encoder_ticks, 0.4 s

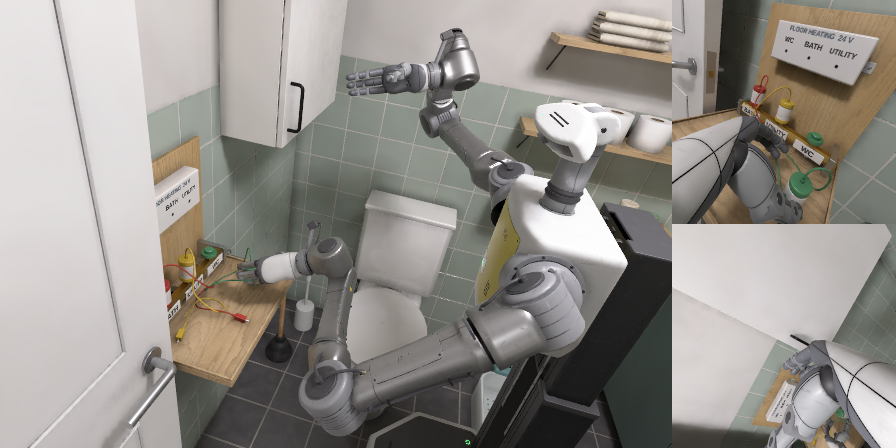R joints 69 73 0 128 -105 86 -31, 492 -175 564, 55 84 -5, 78 -53 -34, 104, tips 9 -10 133, 25 112 135, 7 113 135, -11 113 131. L joints 48 26 -67 108 -7 -90 148, 679 -5 78, 60 -51 -61, -64 -77 0, 70, tips 12 -8 134, 26 -94 136, 7 -94 135, -11 -43 71. Torso joints 734. Base. Camera 340 829 790, 15 -84 -53, -96 -25 13
2828,2876,2046,3502,849,3029,1695,104,9,-10,133,25,112,135,7,113,135,-11,113,131,2590,2343,1285,3277,1970,1026,3737,70,12,-8,134,26,-94,136,7,-94,135,-11,-43,71,734,0,0,2048

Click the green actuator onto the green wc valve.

2827,2876,2046,3502,849,3029,1695,104,9,-10,133,25,112,135,7,113,135,-11,113,131,2590,2332,1279,3244,1963,1049,3740,61,13,-12,134,26,-90,136,7,-90,135,-11,-43,71,734,0,0,2048
